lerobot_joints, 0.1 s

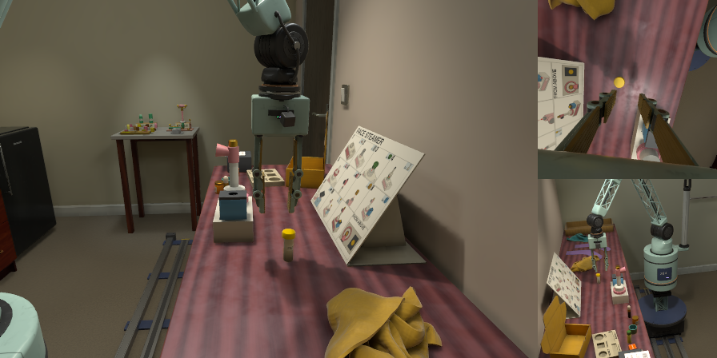R joints 59 23 120 2 37 -60, 355 -520 141, 2 1 -100, 1 100 2, 56. Torso joints 21. Base. Camera -388 -441 423, 95 -8 -29, -8 -100 0
{"j1.pos": 58.7, "j2.pos": 23.1, "j3.pos": 120.1, "j4.pos": 2.2, "j5.pos": 37.0, "j6.pos": -60.1, "grip.pos": 32, "t1.pos": 20.8, "forward.pos": 0.0, "left.pos": 0.0, "turn_left.pos": 0.0}

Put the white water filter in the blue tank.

{"j1.pos": 60.7, "j2.pos": 24.5, "j3.pos": 120.2, "j4.pos": 0.2, "j5.pos": 35.1, "j6.pos": -60.7, "grip.pos": 32, "t1.pos": 20.8, "forward.pos": 0.0, "left.pos": -0.1, "turn_left.pos": 0.0}
